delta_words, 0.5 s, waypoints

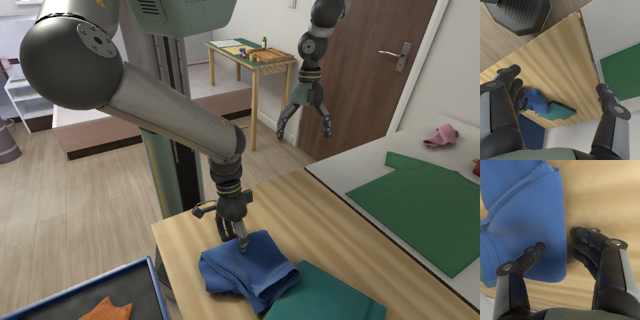R -10 570 425, 11 97 -22, -43 25 87, 46, tips 0 -34 145, 23 31 146, 0 31 146, -23 30 146. L 187 387 668, 0 98 -17, 100 -1 -6, 122, tips 0 71 145, 23 -69 147, 0 -69 146, -23 -69 147. Base. Camera 594, 0 59 81, 100 0 0

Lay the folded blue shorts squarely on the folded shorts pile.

R right 3 down 4 near 3 tipaway 3 tipleft 1 close 20t500513497i500493499m500493499r500493499 L near 1 close 1t500500500i500500499m500500500r500500499 B500500500
